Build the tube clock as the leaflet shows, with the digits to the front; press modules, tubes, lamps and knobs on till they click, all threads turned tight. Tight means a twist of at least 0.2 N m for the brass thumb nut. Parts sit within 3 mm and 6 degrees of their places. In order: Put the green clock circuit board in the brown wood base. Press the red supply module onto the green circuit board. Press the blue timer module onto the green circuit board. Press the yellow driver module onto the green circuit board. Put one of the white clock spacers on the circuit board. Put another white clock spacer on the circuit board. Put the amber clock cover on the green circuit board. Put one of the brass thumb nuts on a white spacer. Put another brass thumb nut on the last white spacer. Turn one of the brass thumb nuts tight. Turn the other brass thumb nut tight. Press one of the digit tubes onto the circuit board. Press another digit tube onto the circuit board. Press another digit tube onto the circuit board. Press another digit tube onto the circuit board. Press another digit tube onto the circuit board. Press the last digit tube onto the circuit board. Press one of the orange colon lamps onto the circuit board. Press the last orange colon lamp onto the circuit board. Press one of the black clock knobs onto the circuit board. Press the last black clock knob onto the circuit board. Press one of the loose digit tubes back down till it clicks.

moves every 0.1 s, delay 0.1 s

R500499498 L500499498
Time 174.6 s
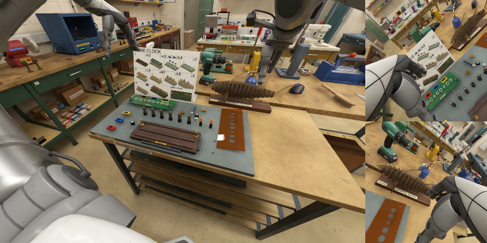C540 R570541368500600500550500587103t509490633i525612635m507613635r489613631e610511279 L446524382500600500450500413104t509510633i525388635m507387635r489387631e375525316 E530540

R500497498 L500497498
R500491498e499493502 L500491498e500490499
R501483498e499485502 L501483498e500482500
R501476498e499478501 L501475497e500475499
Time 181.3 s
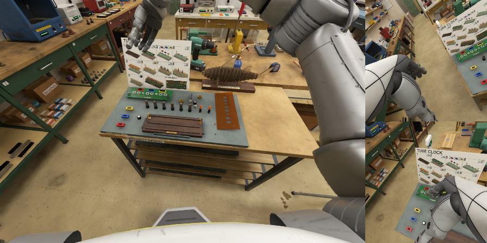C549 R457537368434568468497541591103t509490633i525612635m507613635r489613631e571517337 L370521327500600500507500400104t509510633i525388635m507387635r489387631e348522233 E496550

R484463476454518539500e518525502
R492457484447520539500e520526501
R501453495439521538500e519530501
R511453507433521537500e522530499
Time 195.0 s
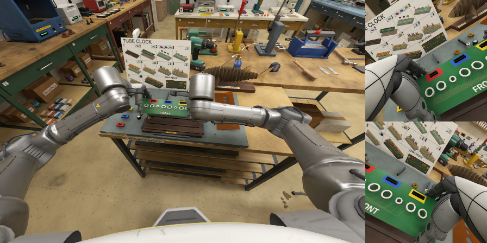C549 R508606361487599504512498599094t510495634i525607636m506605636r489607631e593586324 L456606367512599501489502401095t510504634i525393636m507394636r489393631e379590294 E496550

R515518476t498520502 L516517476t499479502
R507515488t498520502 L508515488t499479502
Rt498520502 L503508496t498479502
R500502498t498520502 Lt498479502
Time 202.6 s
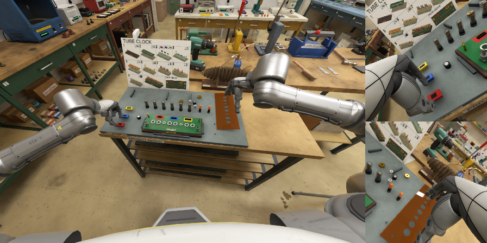C549 R556595364499600500494500600103t509490633i525612635m506613636r488613631e636564298 L419618355500600500488500401020t514475634i517423636m506453581r489456571e357586265 E496550

Lt500497499i500505499m500500499
R500499499 Lt500501500i500501500
Lt500501500i500501500
Ri499500500m500497500 Lt500493499i500507498m500500499r500500499
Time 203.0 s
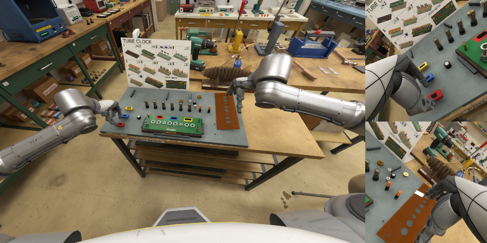C549 R558595364499600500493500600103t509490633i525612635m506613636r488613631e637563296 L419618356500600500488500401016t515472634i517427635m506453580r489456571e357585265 E496550

Ri497500500m499475497r500486501 Lt501485497i501515496m500500497r500500497
Ri494500500m499446478r499458493 Lt501482495i502517495m500500496r500500497
Ri493500499m500446457r500436465 Lt501486496r500500497
Rm501466456r501449447 Lt500493498i501504499m500500497r500500497
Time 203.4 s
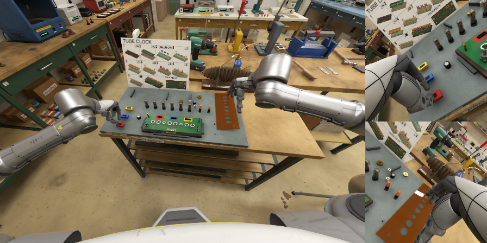C549 R558595364499600500493500600090t509490633i522612635m506581629r488593631e637563296 L419618356500600500488500401000t517460631i518441632m507453577r489456569e357585265 E496550

Rr502477455 Lt499496499m500500497r500500497
Rt500499500i499500500 Lt499497499m500500497r500500497
Rm500499493r501499493 Lt499497499i500502499m500500497r500499497
Rr500501495 Lt499497499m500500497r500499497
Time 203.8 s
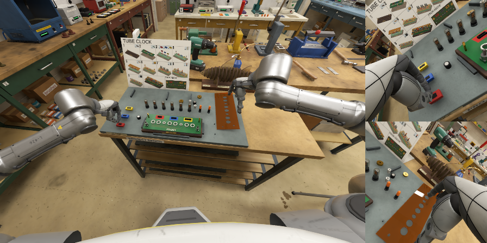C549 R558595364499600500493500600073t509490633i517612634m507547586r489542576e637563296 L419618356500600500488500401000t518456630i519443631m507453573r489456565e357585265 E496550

Lt497515504i497485504m500499505r500501506
Rt501504501i500493502 L500500499t497516504i498483504r500501509
Rt501508501i500490501 L500503498r500501506
Rt502510501i500488501 L500507498m500500502r500500503
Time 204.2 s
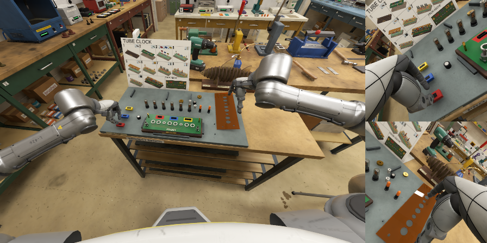C549 R558595364499600500493500600071t509491633i517610635m506547581r489543571e637563296 L419618356500600500488500401009t516467633i517431635m507452576r489457569e357586265 E496550

Rt502510500i500490500 L500510499500499500500m500500502
Rt502509500i500490500 L500511499m500500502
Rt502509500i500490500 L500511499m500500502
Rt502510500i500489500 L501511499
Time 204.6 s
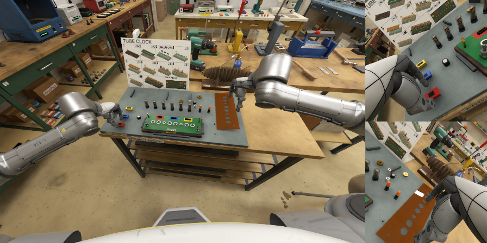C549 R558595364499600500493500600050t511504634i517595636m506547580r489543571e637563296 L419622355500600500489500401017t515472634i517426635m507452578r489457572e358588264 E496550

Rt502510500i500489500 L501508499
Rt502509500i500489500 L500505499
Rt502509500i500490500
Rt501508500i499494500 L500500499
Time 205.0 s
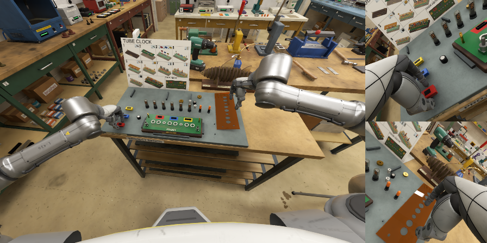C549 R558595364499600500493500600031t513516634i517581636m506547580r489543571e637563296 L419626355500600500489500401017t515472634i517426635m507453580r489457572e359590263 E496550

Rt501508500i499494500
Rt502508500
Rt500502500i501493499m500500499
Rt501508498i502488497m500500497r500500497
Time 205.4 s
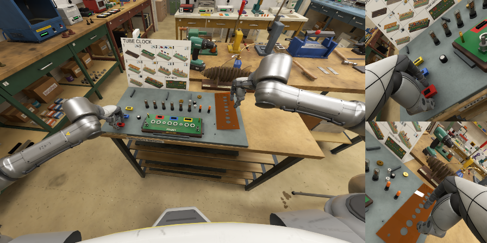C549 R558595364499600500493500600017t515526634i516573636m507547580r489543571e637563296 L419626355500600500489500401017t515472634i517426635m507453580r489457572e359590263 E496550

Rt500501500i500500499m500501500r500500501 Lt501496500i500503500
Rt500502500i500501500m500500501r500500501 Lt501495500i500504500
Rt500507499i500495499m500500499r500500499 Lt501495500i500504500
Rt500499500i499503501m500500501r500501500 Lt501496500i500504500
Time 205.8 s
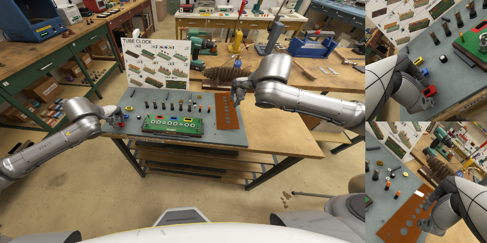C549 R558595364499600500493500600011t515530634i517568634m507547580r489543571e637563296 L419626355500600500489500401013t515469634i517428635m507453580r489457572e359590263 E496550

Rt500498501r500500501 Lt501496500i500504500
Lt500499500i500504500
Lt500501500i500505500
L500500499t501491497i501508497r500500499
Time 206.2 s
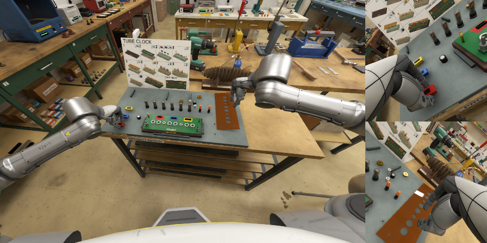C549 R558595364499600500493500600012t515530634i516570635m507547580r489543572e637563296 L419626355500600500489500401008t516466635i517432636m507452580r489457572e359590263 E496550

Lt503472489i504524489m500501498r500500497
Lt506457478i508537479m500500496
L500495499t506454475i509541476r500500497
L501489499t506456476m500500497r500500497
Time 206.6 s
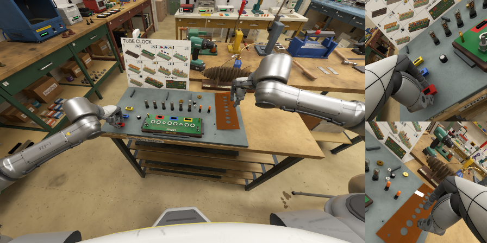C549 R558595364499600500493500600013t515530635i516571635m507547581r489543572e637563296 L419626355500600500489500401004t516464633i517435634m507453578r489457569e359590263 E496550

L508481501t506456476m500500497r500500497
L521475503t506457476i509542475m500500497r500500497
L535474506t505458477m500500497r500499497
L545476508t505458477m500500497r500499497
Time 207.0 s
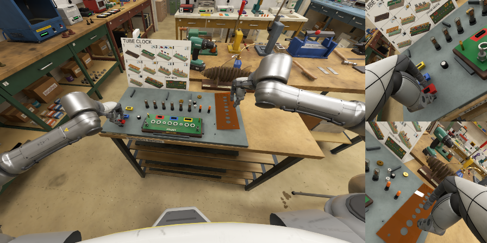C549 R558595364500600500493500600013t515530635i516571635m507547581r489543572e637563297 L423620356500600500489500401003t517462633i517433635m507452574r489457565e360589268 E496550

L549481509t505458477m500500497r500499497
L551485509t505458477m500500497
L552489509t505458477m500499497r500499498
L553492509t505458477
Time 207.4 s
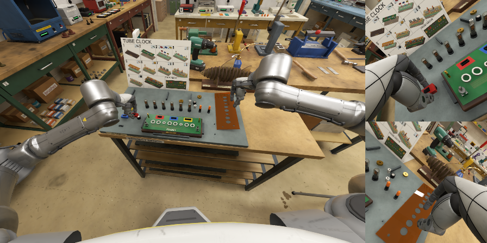C549 R558595364500600500493500600013t515530635i516571635m507547581r489543572e637563296 L442612360500600500489500401003t517462633i517433635m507452570r489456562e371591285 E496550

L552497509t505458477r500498499
L549504509t505458477
L538511507t505458477
L522516503t505458477e517508507
